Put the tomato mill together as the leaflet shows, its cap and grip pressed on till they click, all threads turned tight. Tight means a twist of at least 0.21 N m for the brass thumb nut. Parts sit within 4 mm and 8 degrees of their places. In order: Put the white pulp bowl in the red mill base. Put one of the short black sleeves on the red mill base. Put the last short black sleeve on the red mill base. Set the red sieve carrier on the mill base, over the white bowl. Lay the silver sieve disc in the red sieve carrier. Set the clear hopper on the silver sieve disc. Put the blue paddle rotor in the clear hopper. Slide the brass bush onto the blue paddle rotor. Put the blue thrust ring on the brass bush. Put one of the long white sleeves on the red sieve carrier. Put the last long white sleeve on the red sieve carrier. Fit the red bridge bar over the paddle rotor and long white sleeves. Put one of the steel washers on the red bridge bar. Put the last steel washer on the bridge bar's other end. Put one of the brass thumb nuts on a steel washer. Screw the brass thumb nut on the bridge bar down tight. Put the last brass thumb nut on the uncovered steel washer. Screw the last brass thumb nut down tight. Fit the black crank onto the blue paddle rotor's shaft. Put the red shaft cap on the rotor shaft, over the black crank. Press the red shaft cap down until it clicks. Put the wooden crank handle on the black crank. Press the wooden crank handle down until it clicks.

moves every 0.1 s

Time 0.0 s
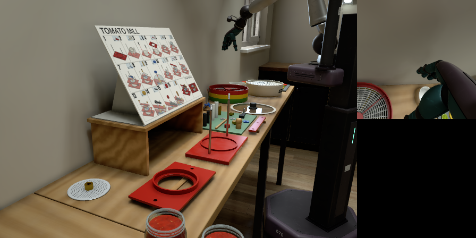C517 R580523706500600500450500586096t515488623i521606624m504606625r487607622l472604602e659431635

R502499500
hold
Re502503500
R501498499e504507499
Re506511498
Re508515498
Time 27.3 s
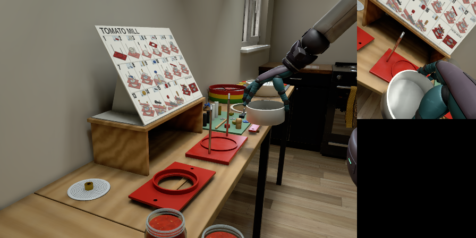C517 R568556471493600497412496547096t515480619i521608623m504609624r488604622l472602603e629446406

B500504500
hold
hold
hold
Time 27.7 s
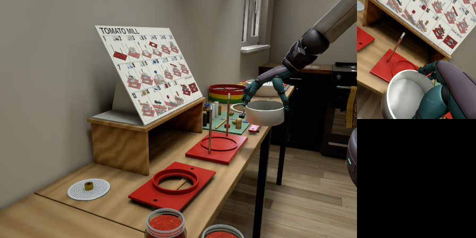C517 R568556471493600497412496547096t515480619i521608623m504609624r488604622l472602603e629446405

hold
R489506505
R477514512
R464522518
R458526522
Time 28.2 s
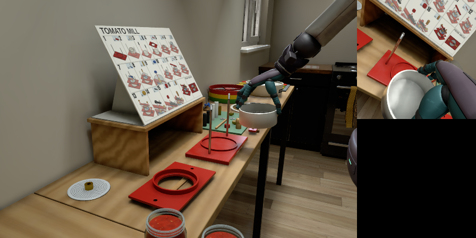C517 R562560474493600497412496547096t515480619i521608623m504609624r488604622l472602603e628447416

R454528522500499500500
R454528522
R455528522
R458527521
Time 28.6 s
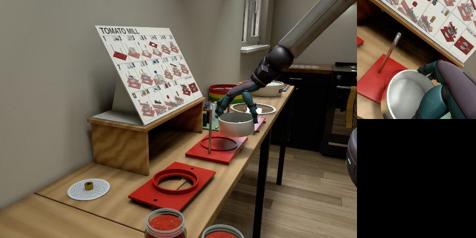C517 R546570481494600496411496546096t515480619i521608623m504610624r488604622l472602603e622453439

R465525518
R474522513
R485514508t499507502r500497501
hold
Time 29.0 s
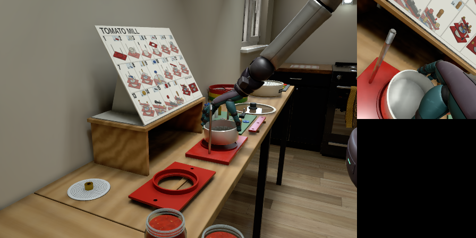C517 R536578486494600496411496546096t515480619i521608623m504610624r488604622l472602603e615460452

hold
hold
hold
hold
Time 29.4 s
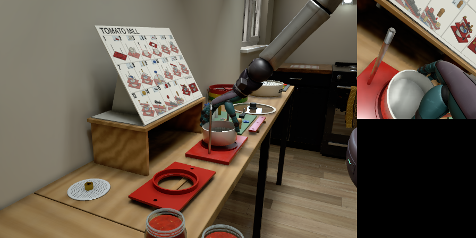C517 R535579487494600497411496546096t515480619i521608623m504610624r487604622l472602603e615461453

R502500499498499504500
R503501500496500506500
R503500501496500506500
hold
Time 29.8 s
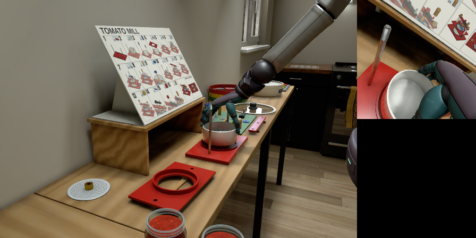C517 R536579487488599493412493546096t515480619i521608623m504610624r487604622l472602603e622464459

hold
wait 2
R501499499
R501500499
R501503499500500501500
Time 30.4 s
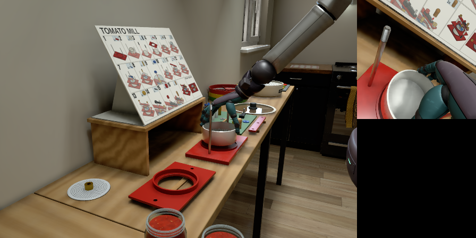C517 R535579487488599493411492546096t515480619i521608623m504610624r487604622l472602603e623465460

R501505499
R501506499
R501506499
R500506499
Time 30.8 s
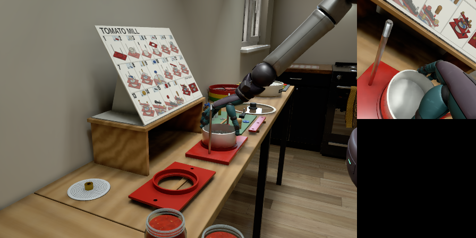C517 R535581487487599493412492546096t515480619i521608623m504610624r487604622l472602603e626469464

R501506499
hold
hold
hold
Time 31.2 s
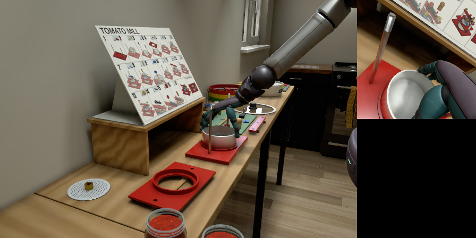C517 R535583487487599493412492546096t515480619i521608623m504610624r487604622l472602603e627471466

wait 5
R500500499t497504501i500496501m500497500r501499500
Rt500501500i500499500m500499500r500499500
Rt500498499i500502499m500502499r500502499l500502499
Rt501497498i500505498m500504498r500504498l500504497
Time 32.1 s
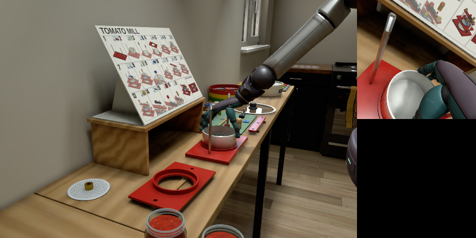C517 R535583487487599493412491546096t515477618i521608623m504611623r487605622l472603603e627471467

Rt500494495i500513491m500511493r500514492l500510493
Rt502488491i500519487m500513491r500517489l499514490
R501499499t497492494i500512490l499512491
Rt499498498i500504496m500504496r500507495l500507493
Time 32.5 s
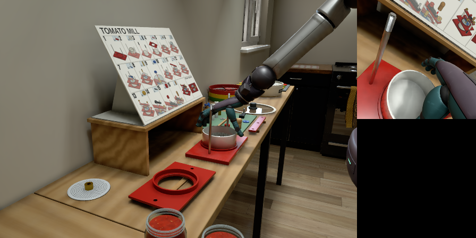C517 R535583487487599493412492546096t514467610i521625612m504624615r487622611l471618592e627471467

hold
Rt501502502i500499501l500502498
R502495499r500501500
R503486499
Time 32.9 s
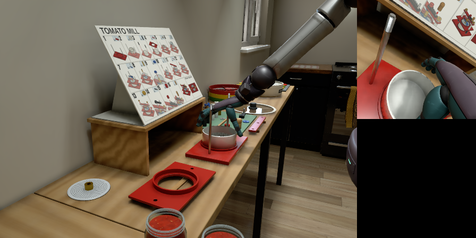C517 R535583487487599492412492546096t515470613i521624612m504624614r487624610l471620590e627470466

R504477500
R505471500500501499500
R505474500e481471458
R504483500e487482471
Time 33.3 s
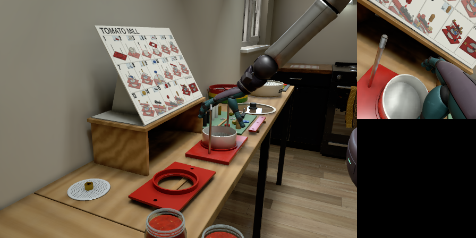C517 R537574487488599493412492547096t515470613i521623613m504624614r487624610l471620589e622461454

R503492500e495493487
Re498498496
hold
hold
hold
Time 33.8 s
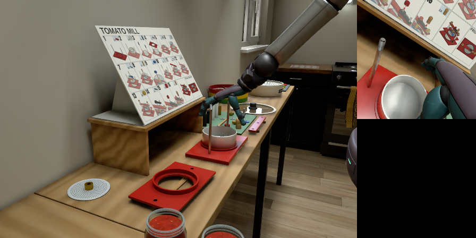C517 R537573487488599492412493547096t515470613i521623613m504624614r487624610l471620589e621459451

Rt500502501i499498502m500495502r500499500
Rt500506505i497493506m500468504r500480506l500496504
Rt502512508i495487509m501434487r500440499l502466517
Rt501515508i495485509m502433469r502425474l506430504
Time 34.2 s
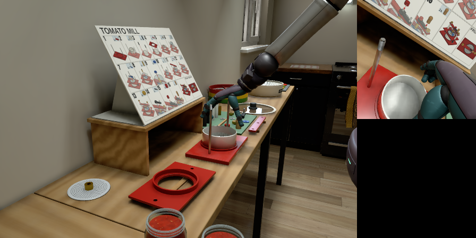C517 R537573487488599493412493547096t516478619i517615620m505572611r487581615l472598604e621459451

Rt502512506m501457463r503442451l507427471
Rt499507503l506456457
Rr501495480l502488468
Ri500501500m501498493l501500487
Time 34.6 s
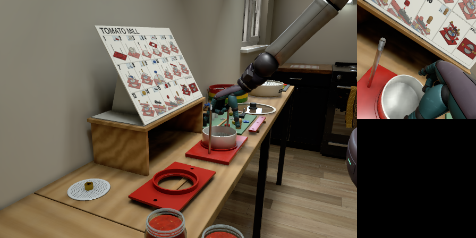C517 R537573487488599493412493547072t515487623i515604624m506544579r490540568l478538563e621459451

R500498500t500505501i500495501r500500498l501501495
R497486505500501500500t500512501i500488501
R493470511501502499500t500513501i500485501m500500499
R494457522502504499500t500513500i500487500l500500499
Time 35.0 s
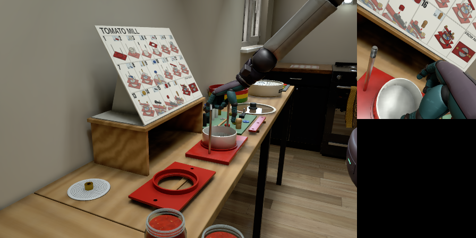C517 R536568489488599493412493548052t515500624i515591625m506543575r490540566l479539560e617457446

R500453532502505498500t500513500i500488500
R512461543502506497500t500513500i500488500
R523474551502506496500t500513500i500488500
R527490556501506496500t500511500i500493500
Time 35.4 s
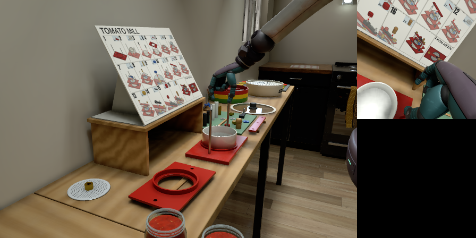C517 R539556504491600496416495553029t515516624i515576625m506543574r490540566l479539560e613454437

R525501559501506497500t500508500i500495500
R514512560502506497500t500499500i500497500
R500519560502506497500t499509498i501488498m500500498r500500498l500501498
R485526555502505497500t501520495i503478494m500500497r500500497l501500497
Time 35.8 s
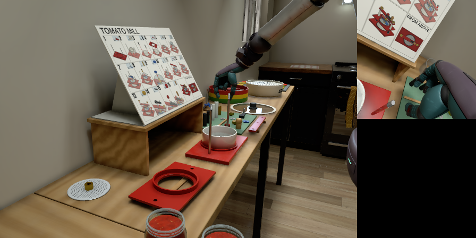C517 R543560525495600498419497559017t516522624i516567624m506543573r490540565l479539558e609459447

R474529551502505497500t502528493i504473491m500500497r500500497l501500497e460536533
R468531546502505497500t499496501i498509502m500500502r500500502l500500502e456540529
R466531541502506497500t499486504m500500502r500500502l500500502
R471531533502505498500i497518505m500500502
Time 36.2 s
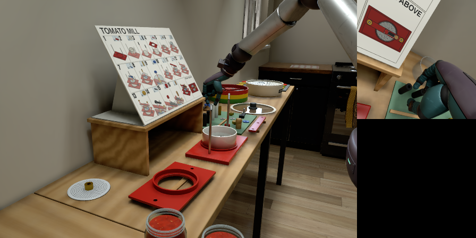C517 R533570541499600499423500564015t515526624i515568625m506543574r490540565l479539559e595472458

R478528524r500500501l500500501
R487520514501502499500
hold
hold
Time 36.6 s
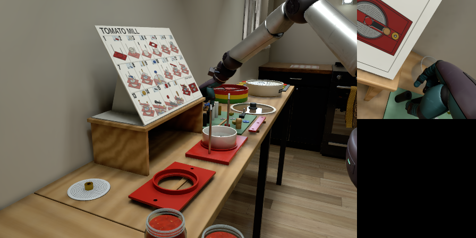C517 R529577546500600500425500566020t515522624i515571626m506543574r490540566l478539560e588481463

hold
hold
R500508500
R500516500
R501520500500499501500
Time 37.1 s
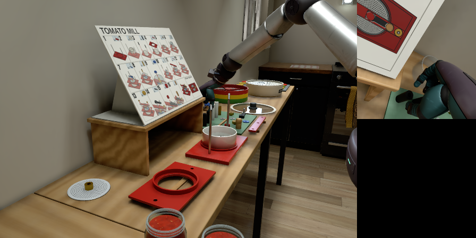C517 R529579546500600500425500566020t515522624i515571626m506543574r490540566l478539560e587483463

R501518500
R501511499
hold
hold
